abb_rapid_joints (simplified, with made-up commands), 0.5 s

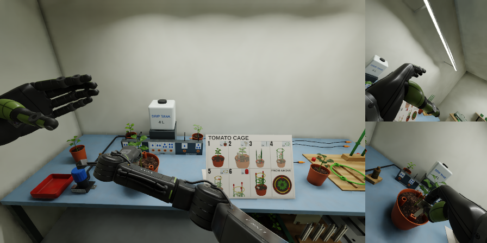R joints 66 -6 -62 66 -4 -89 73, 657 29 1015, 37 -13 -92, 87 -31 39, 0, tips 16 50 119, 21 63 125, 5 64 126, -10 40 66, -21 39 60. L joints 52 16 2 117 92 -66 66, 400 77 1380, -33 -94 7, -90 29 -34, 96, tips 15 12 123, 21 -106 124, 4 -106 125, -13 -107 122, -28 -104 102. Torso joints 450. Base. Head -18 25. Camera 112 -27 1452, 86 -28 -43, -31 -95 0
T_ROB_R: MoveAbsJ [66.5,-5.5,-62.3,65.8,-3.5,-89.0,72.6], v10, fine, tool0;
T_ROB_R: g_MoveTo 0.0;
T_ROB_R: Set_thumb [16.2,50.2,118.7];
T_ROB_R: Set_index [21.2,63.5,124.6];
T_ROB_R: Set_middle [4.7,64.4,125.9];
T_ROB_R: Set_ring [-9.7,40.1,65.7];
T_ROB_R: Set_little [-21.2,39.1,59.6];
T_ROB_L: MoveAbsJ [52.0,16.3,2.0,116.6,91.7,-66.5,65.8], v10, fine, tool0;
T_ROB_L: g_MoveTo 96.0;
T_ROB_L: Set_thumb [15.0,12.0,123.1];
T_ROB_L: Set_index [21.1,-105.6,124.2];
T_ROB_L: Set_middle [4.0,-106.2,125.3];
T_ROB_L: Set_ring [-12.6,-106.9,121.5];
T_ROB_L: Set_little [-28.1,-104.4,102.2];
Set_torso [449.9];
Set_base [0.0,0.0,0.0];
Set_head [-18.0,25.0];

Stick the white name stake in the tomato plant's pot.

T_ROB_R: MoveAbsJ [69.8,-8.2,-71.5,58.6,-2.1,-89.6,78.2], v80, fine, tool0;
T_ROB_R: Set_thumb [15.3,52.6,117.5];
T_ROB_R: Set_index [21.2,61.0,123.9];
T_ROB_R: Set_middle [4.8,63.5,125.4];
T_ROB_R: Set_ring [-10.5,40.1,65.8];
T_ROB_R: Set_little [-20.6,39.1,59.7];
T_ROB_L: MoveAbsJ [52.1,16.3,2.0,116.6,91.7,-66.5,65.8], v10, fine, tool0;
Set_base [0.0,-0.1,0.0];
